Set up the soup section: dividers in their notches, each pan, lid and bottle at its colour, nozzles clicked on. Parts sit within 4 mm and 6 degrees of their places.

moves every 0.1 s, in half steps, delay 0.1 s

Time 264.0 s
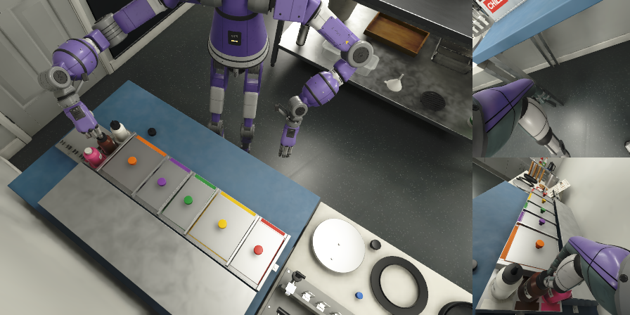C563 R377719382500600499558499418000t515538624i516557625m506545562r490542556e385680469 L558785414504597524516475596096t515512623i521394624m504394625r487393622e613686455

R502524496
R500530500
R498536501
R500536500
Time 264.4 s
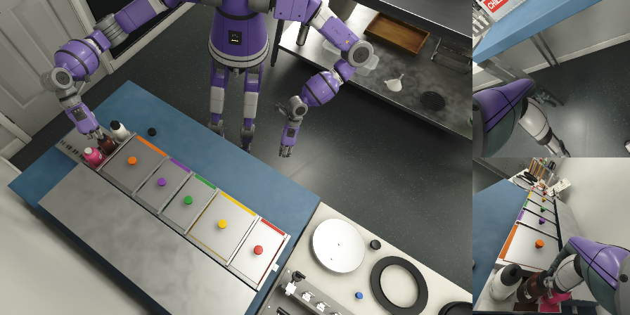C563 R377719382500600499558499418000t516537624i516556625m506545562r490542556e385680468 L559785414504597524516475596096t515512623i521394624m504394625r487393622e612686455

R502534499
R500520497
R500506497
R500494497
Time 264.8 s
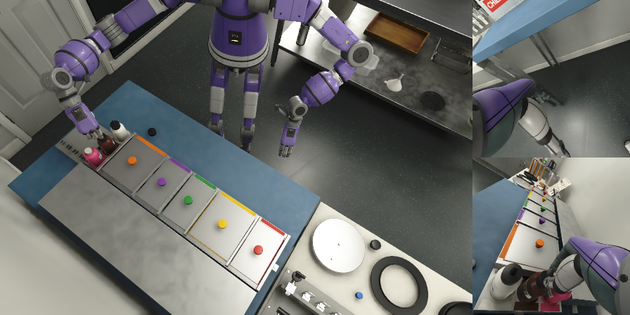C563 R378719382500600500558500418000t516537624i516556625m506545562r490542556e385680468 L559785414504597525516475596096t515512623i521394624m504394625r487393622e613686455

R500482500
R500482500
R500488500
hold
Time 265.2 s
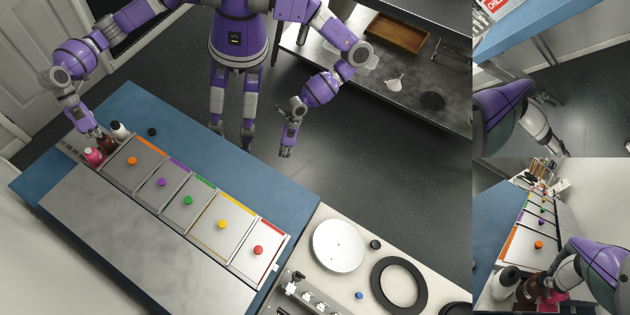C563 R378717382500600500558500419000t515537624i516556625m506545562r490542556e384679468 L559785414504597524516475596096t515512623i521394624m504394625r487393622e613686455

hold
hold
hold
R501506502
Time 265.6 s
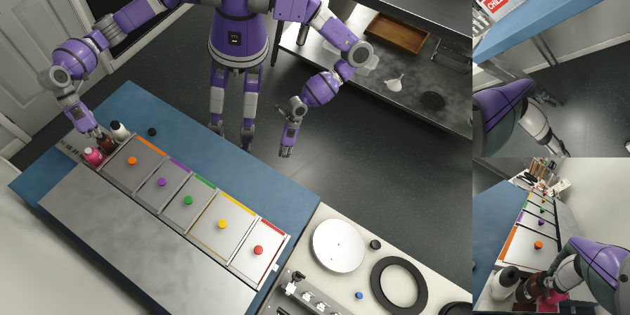C563 R378717382500600500558500419000t515537624i516556625m506545562r490542556e384679468 L558785414504597524516475596096t515512623i521394624m504394625r487393622e613686455

R501512502
R500514500
R500510500t501510497i502491497r500501500
R500506500t500503499i500497499r500501500
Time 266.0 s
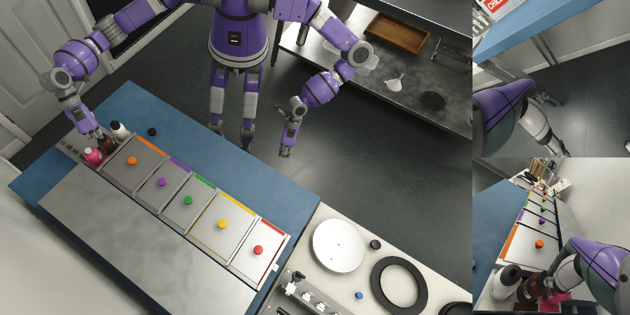C563 R378719382500600499558500418000t515537624i516556625m506545562r490543556e385680468 L558785414504597524516475596096t515512623i521394624m504394625r487393622e613686455

Rt500499500i500501500r500499500
Rt500499500r500499500
R500504500t500498500i500502500
Rt500498500i499503500
Rt500494500i499506500m500500502r500500502
Rt499494500m500497504r500499505
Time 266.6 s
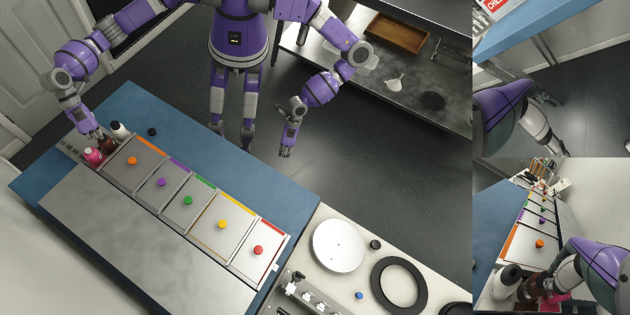C563 R378719382500600500558500418003t516534624i516559625m506545562r490542556e385680468 L559785414504597524516475596096t515512623i521394624m504394625r487393622e613686455

Rt499494500m500499504r500499505
Rt499495500m500499507r500499506
R498498501m500501505r500499505
R498482501m500500503
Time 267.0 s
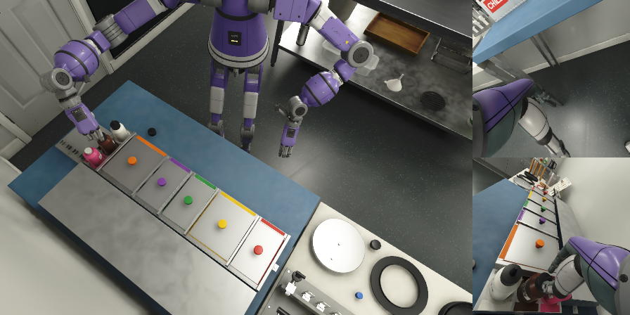C563 R378719382500600500558500418010t515528624i515564625m506543569r490541563e385680468 L558785414504597524516475596096t515512623i521394624m504394625r487393622e613686455

R500462500t500500501m500500502r500500502
R502452499t500502500m500500502
R500458500m500500502
R500474500t500502500m500500502
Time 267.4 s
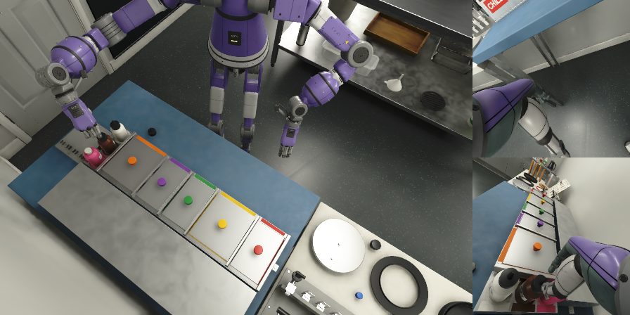C563 R378712382500600500558500419011t515528624i515564625m506544572r490540566e384677468 L558785414504597524516475596096t515512623i521394624m504394625r487393622e613686455

Rm500500502
R500500500
hold
R501500502t500498500i500503500
R515500511500502500500
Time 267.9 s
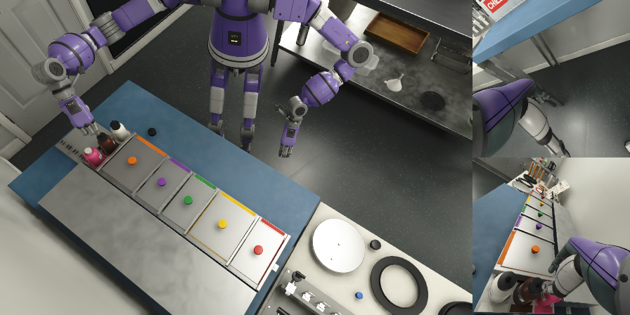C563 R378710382500600500558500419010t515529624i515564625m506543574r490540566e384677468 L558785414504597524516475596096t515512623i521394624m504394625r487393622e613686455

R531498527500506500500t500498500
R551496544500508500500
R567494556502510499500e474486580
R577498563502510499500
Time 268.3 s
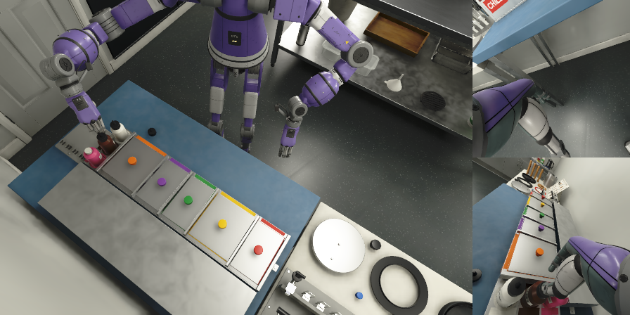C563 R386709388499600500554500416013t515527624i515567625m506544574r490540566e380676480 L558785414504597524516475596096t515512623i521394624m504394625r487393622e613686455

R580504563500510497500
R576518561499510498500
R571534558499510498500
R562552549500508497500
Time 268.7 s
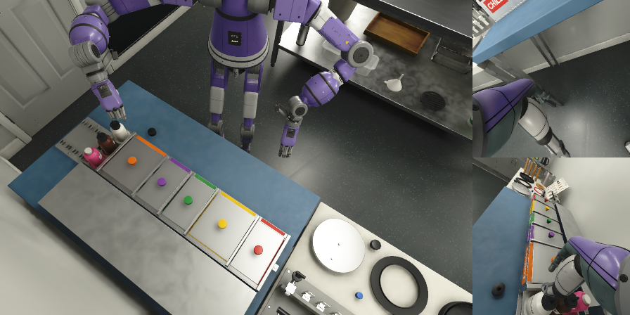C563 R402711401499600500548500412013t515527624i515567625m506544574r490540566e376667495 L559785414504597524516475596096t515512623i521394624m504394625r487393622e613686455

R548568537502506499500
R531580527502504499500
R520584518
R510584507500502500500
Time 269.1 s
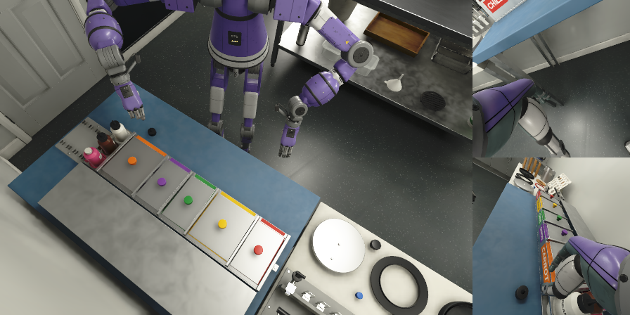C563 R411726409500600500544500410013t515527624i515567625m506544574r490540566e376669499 L559785414504597524516475596096t515512623i521394624m504394625r487393622e613686455

R504582502
R501568502
R501548502
R500524500
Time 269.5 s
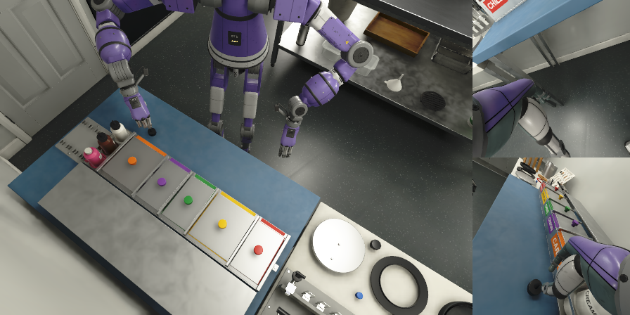C563 R412742409500600500543500410013t515527624i515567625m506544574r490540566e379678499 L558785414504597524516475596096t515512623i521394624m504394625r487393622e613686455

hold
hold
hold
R500520500
R500540500t500503500i500497500
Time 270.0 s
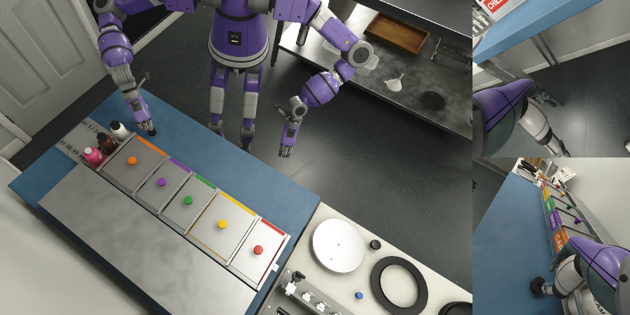C563 R412744409500600500543500410013t515527624i515567625m506544574r490540566e380680499 L558785414504597524516475596096t515512623i521394624m504394625r487393622e613686455

R500546500t500504499i500497499
R500534500t501508498i501493498m500500498r500500498
R500518500t500501500i500499500m499500500r500499500
R500506500t500503500i500497500m500500499r500500499
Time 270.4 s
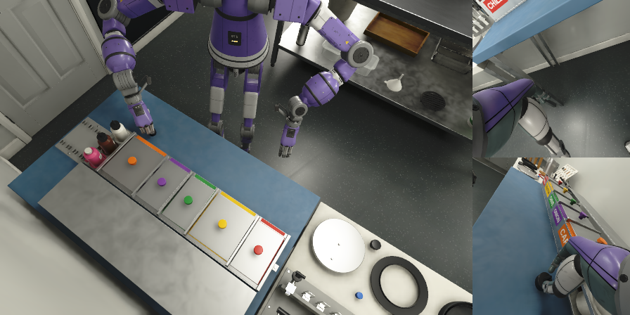C563 R412752409500600500543500410005t516533623i516562624m506544573r490540565e382684499 L558785414504597524516475596096t515512623i521394624m504394625r487393622e613686455

Rt500507498i500493498m500500497r500501498
Rt499499501i499500501m500500501r500500501
Rt500501501i500500501
Rt500499501i500502501
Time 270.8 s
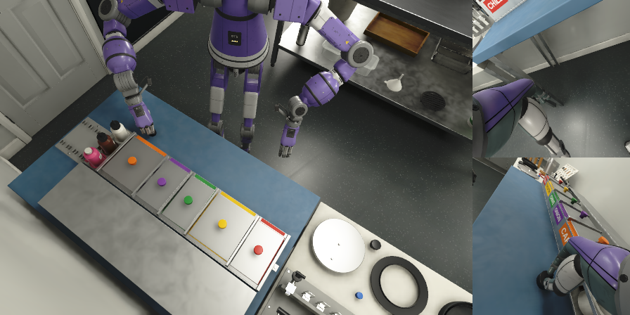C563 R412752409500600500543500410003t515534624i516560625m506543573r490540565e382684499 L558785414504597524516475596096t515512623i521394624m504394625r487393622e613686455

Rt501508498i501493498m500500499r500500499
Rt500501500i500499500m500500501r500501500
Rt500501501i500500501m500500501
Rt500502499i500498499m500501500
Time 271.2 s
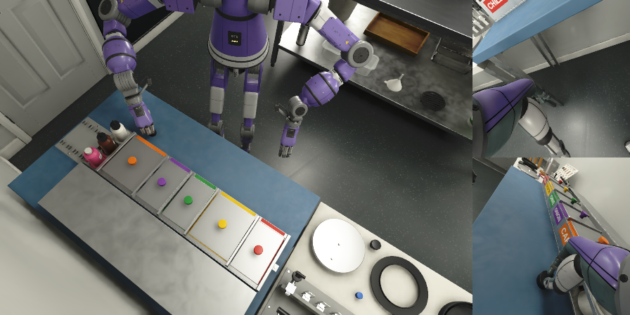C563 R412752409500600500543500410000t515536624i516559625m506543574r490541565e382684499 L558785414504597524516475596096t515512623i521394624m504394625r487393622e613686455

Rt500509497i501491497m500500497r500500497
Rt501513496i502487496
Ri502489496m500500497r500500497
Rm500500497r500500497
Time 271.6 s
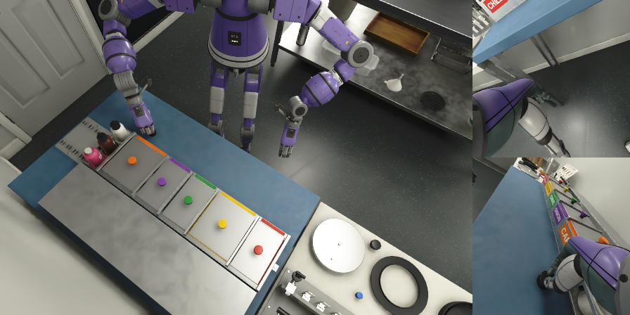C563 R412752409500600500543500410000t515538624i516557625m506544572r490541563e382684499 L558785414504597524516475596096t515512623i521394624m504394625r487393622e613686455

Rm500500497
Rm500500497r500500497
R500496500m500500497r500501497
R500478500
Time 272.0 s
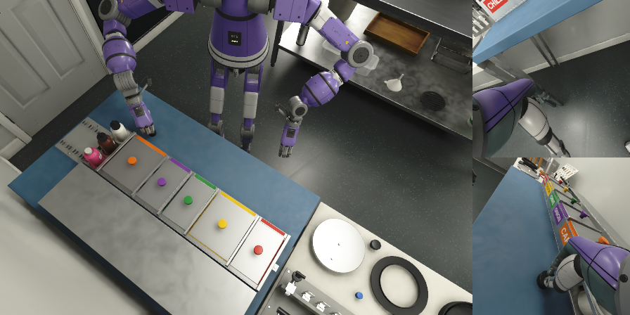C563 R412752409500600500543500410000t515538624i516557625m506544568r490541560e382684499 L558785414504597524516475596096t515512623i521394624m504394625r487393622e613686455

R500454500t502511496m500500497r500501498
R500426500
R500406500m500500497r500501498
R495392496
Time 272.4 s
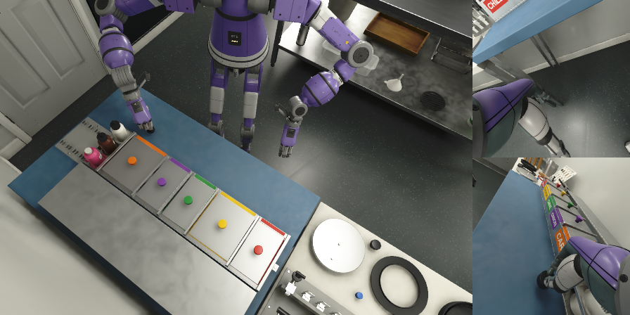C563 R412740409499600500543500410000t515539624i516557625m506544565r490542557e378675499 L558785414504597524516475596096t515512623i521394624m504394625r487393622e613686455

R491394491499502498500
R480394480499506498500
R469400470502508499500
R451414456502510499500
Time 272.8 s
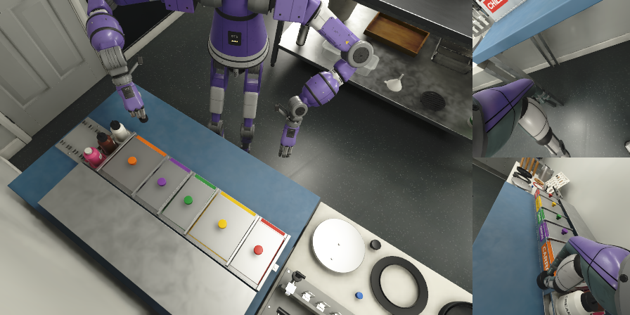C563 R409718406500600500541500409000t515539624i516557625m506544563r490543556e375664498 L559785414504597524516475596096t515512623i521394624m504394625r487393622e613686455

R440434444500514500500
R431454434500516500500
R424472429500518500500
R423488427500518500500
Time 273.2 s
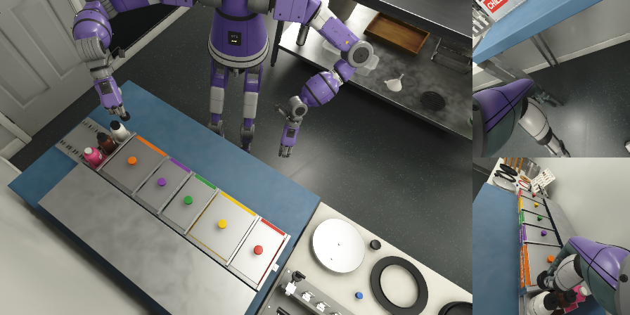C563 R396705395501600500531500405000t515539624i516557625m506544563r490543556e377673487 L558785414504597524516475596096t515512623i521394624m504394625r487393622e613686455

R421496424498520501500
R419502425500520503500
R418506423500520503500
R428522434500516503500
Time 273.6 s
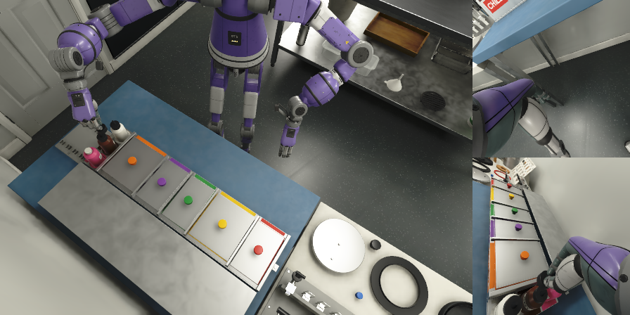C563 R379704379501600500518500402000t515539624i516557625m506544563r490543556e382676470 L558785414504597524516475596096t515512623i521394624m504394625r487393622e613686455

R440540444498514501500
R461550466500510503500
R482546486
R494528499
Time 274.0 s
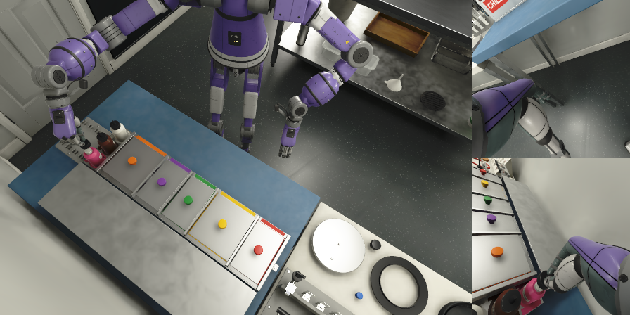C563 R369711369501600500510500400000t515539624i516557625m506544563r490543556e387678461 L558785414504597524516475596096t515512623i521394624m504394625r487393622e613686455

R498512501
hold
hold
hold
